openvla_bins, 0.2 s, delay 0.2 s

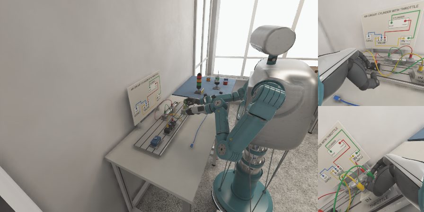R 232 -17 1317, -83 44 -35, -53 -40 75, 1, tips 18 35 105, 18 57 108, 7 45 63. L 236 56 1058, -17 40 90, 99 3 17, 13, tips 18 -27 107, 18 -66 108, 6 -44 74. Base. Camera 1589, -9 -87 -49

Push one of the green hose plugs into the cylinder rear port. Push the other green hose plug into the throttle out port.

127 124 126 128 128 128 0 128 128 128 128 128 128 128 128 128 128 128 128 128 128 128 35 128 128 128 128 128 128 128 128 128 128 128 128
